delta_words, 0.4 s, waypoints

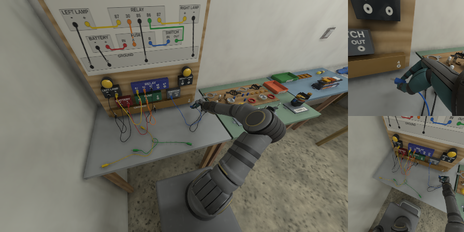R 140 596 630, -61 75 26, 38 -1 92, 4, tips 13 25 105, 14 46 106, 5 38 54. Base. Head -15 48. Camera 669, 0 74 67, 100 0 0

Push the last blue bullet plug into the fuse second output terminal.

R left 40 up 80 near 40 cw 15 close 4t502509497i502490496m500500500 B500500500 E500500
